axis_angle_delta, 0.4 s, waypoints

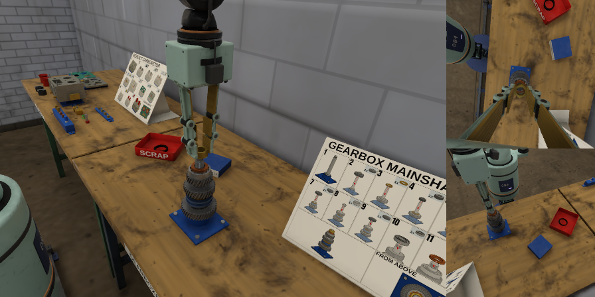R 511 -174 255, 2 0 -100, 100 -1 2, 33. Camera 168 -640 578, 58 65 -50, 76 -64 5

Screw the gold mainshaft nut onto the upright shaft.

position: -0.2 0.0 -0.1; rotation: -0.24 0.80 0.55 1.2; gripper: 0.0
